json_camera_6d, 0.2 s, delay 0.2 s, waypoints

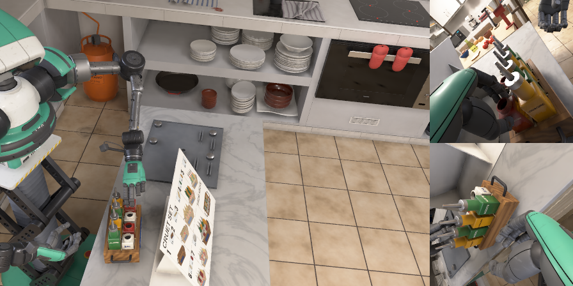R -454 280 1286, 30 -55 78, 56 76 32, 30, tips 15 24 125, 21 70 125, 4 69 125, -12 70 122, -28 72 109. L -296 202 1427, -2 92 39, -14 -39 91, 29, tips 15 -25 125, 24 -68 126, 7 -69 125, -10 -43 56, -22 -42 51. Base. Camera 1232, 9 -75 -66
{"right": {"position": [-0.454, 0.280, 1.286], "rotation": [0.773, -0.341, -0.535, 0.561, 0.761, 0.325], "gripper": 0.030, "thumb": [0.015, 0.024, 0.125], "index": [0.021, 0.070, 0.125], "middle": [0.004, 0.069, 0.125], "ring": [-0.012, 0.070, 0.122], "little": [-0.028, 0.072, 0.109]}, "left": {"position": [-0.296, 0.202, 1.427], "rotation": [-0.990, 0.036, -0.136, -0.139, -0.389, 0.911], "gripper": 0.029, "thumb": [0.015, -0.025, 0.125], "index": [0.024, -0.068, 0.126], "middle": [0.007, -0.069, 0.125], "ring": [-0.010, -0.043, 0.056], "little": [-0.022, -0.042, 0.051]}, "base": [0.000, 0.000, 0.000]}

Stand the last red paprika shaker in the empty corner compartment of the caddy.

{"right": {"position": [-0.454, 0.280, 1.286], "rotation": [0.777, -0.346, -0.526, 0.559, 0.764, 0.323], "gripper": 0.030, "thumb": [0.015, 0.024, 0.124], "index": [0.021, 0.070, 0.125], "middle": [0.004, 0.069, 0.125], "ring": [-0.012, 0.070, 0.122], "little": [-0.028, 0.071, 0.109]}, "left": {"position": [-0.297, 0.209, 1.434], "rotation": [-0.990, 0.036, -0.137, -0.140, -0.389, 0.910], "gripper": 0.015, "thumb": [0.017, -0.047, 0.118], "index": [0.023, -0.057, 0.122], "middle": [0.006, -0.060, 0.121], "ring": [-0.011, -0.043, 0.055], "little": [-0.021, -0.041, 0.051]}, "base": [0.000, 0.000, 0.000]}
